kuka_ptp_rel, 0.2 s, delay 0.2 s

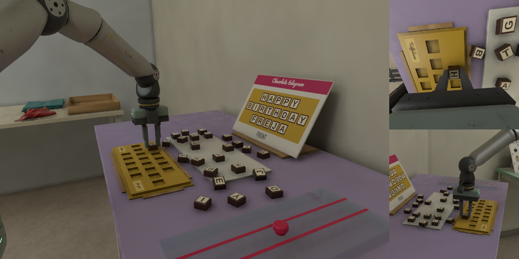R joints -45 51 -3 71 3 59 -49, 510 439 35, -1 0 -100, 100 0 -1, 27. Torso joints 512. Camera 325 -421 322, 35 90 -27, 93 -38 -4

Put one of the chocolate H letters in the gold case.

PTP_REL {A1 0.01, A2 0.08, A3 0.01, A4 0.01, A5 -0.01, A6 -0.09, A7 0.00}
GRIP(23.7)
